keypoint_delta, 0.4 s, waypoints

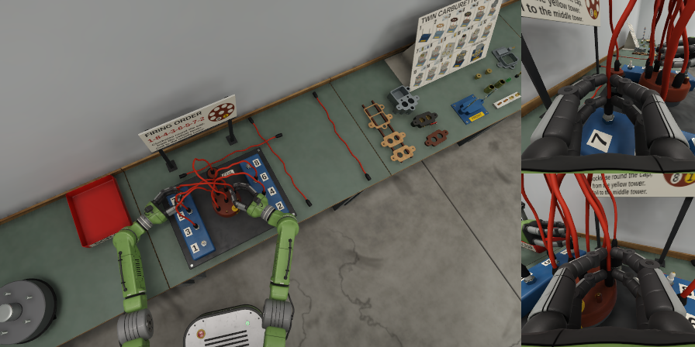R -70 1201 339, -80 16 58, 58 -1 81, 3, tips 18 -8 148, 18 11 148, -18 12 146, -18 -9 145. L -293 1220 332, 68 7 73, 73 1 -69, 2, tips 18 9 147, 18 -9 148, -18 -9 146, -18 12 146. Base. Camera 1354, 3 95 32, 100 -3 0

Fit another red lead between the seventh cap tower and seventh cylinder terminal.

R499520499503505502498506495t500540470i500448454m500452461r500544464 L500521499497505502503506496t500461471i500552453m500548458r500451460 B500500500
